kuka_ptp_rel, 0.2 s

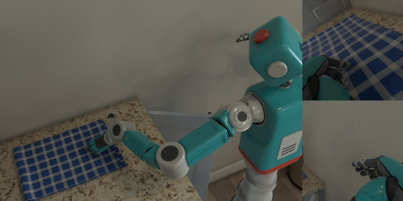R joints 33 49 -7 113 117 -57 13, 327 -98 1107, -20 89 -40, 83 37 41, 63, tips 10 -8 81, 14 69 82, 3 70 83, -8 70 80, -19 69 68. L joints -43 71 42 88 40 -52 99, 274 519 929, 47 0 -88, -2 -100 -1, 47, tips 10 8 81, 10 -69 82, 4 -29 49, -7 -26 44, -15 -26 40. Torso joints 378. Camera -505 653 1920, 64 -28 -71, -42 -91 -2

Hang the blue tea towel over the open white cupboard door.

R: PTP_REL {A1 0.10, A2 -0.04, A3 -0.09, A4 -0.07, A5 -0.05, A6 0.00, A7 0.01}
L: PTP_REL {A1 0.76, A2 0.70, A3 -3.13, A4 -1.60, A5 -0.45, A6 2.24, A7 1.57}
L: GRIP(46.9)
